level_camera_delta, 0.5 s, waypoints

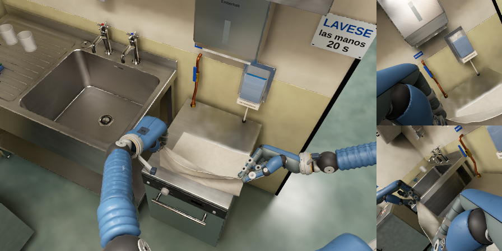R 253 1085 575, -81 35 -47, -45 16 88, 0, tips 25 63 200, 30 84 200, 11 72 101, -19 70 89. L -88 1075 718, 14 95 29, -40 32 -86, 0, tips 26 -61 199, 33 -83 201, 11 -72 101, -19 -69 90. Camera 1335, 2 80 60, 100 -2 0

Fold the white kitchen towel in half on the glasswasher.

R524530545466531493500t504528490i504475490m500500500r500500499 L524528549492500504500t503475491i502524490m500500500r500500500
